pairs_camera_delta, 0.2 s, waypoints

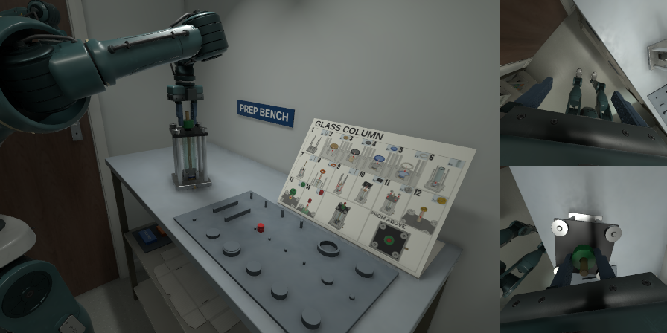R -219 -158 897, -3 93 36, 75 -21 63, 39. L -616 -260 835, -3 93 36, 97 12 -22, 110. Base. Camera 412, 3 -93 -36

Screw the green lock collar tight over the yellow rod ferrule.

R: position x=+0 y=-2 z=-1 rotation rx=-0.4 ry=+0.2 rz=+0.2 grip=-10 | L: position x=+0 y=+0 z=+0 | base forward=+0 left=+0 turn_left=+0.0
